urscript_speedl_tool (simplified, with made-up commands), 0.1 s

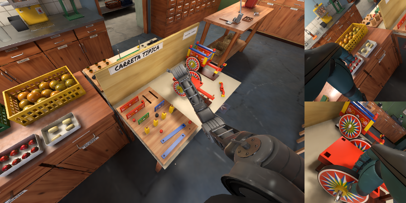R 226 615 604, 5 100 5, 69 -7 72, 25, tips 16 27 124, 21 67 126, 4 67 126, -13 67 121. L -463 261 -193, 0 100 0, 33 0 -94, 96, tips 15 12 123, 21 -106 124, 4 -106 125, -13 -107 122. Base. Head -48 55. Camera 1603, 0 81 58, 100 0 0

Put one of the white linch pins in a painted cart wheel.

right: speedl(in_tool([0.000, 0.005, -0.069, 0.00, 0.00, 0.00]), a=5)
right: rq_move(189)
right: set_thumb([0.000, 0.000, 0.000])
right: set_index([0.000, 0.000, 0.000])
right: set_middle([0.000, 0.000, 0.000])
right: set_ring([0.000, 0.000, 0.000])
left: speedl(in_tool([0.000, 0.000, 0.000, 0.00, 0.00, 0.00]), a=5)
left: rq_move(0)
left: set_thumb([0.000, 0.000, 0.000])
left: set_index([0.000, 0.000, 0.000])
left: set_middle([0.000, 0.000, 0.000])
left: set_ring([0.000, 0.000, 0.000])
set_base([0.000, 0.000, 0.00])
set_head([0.00, 0.00])
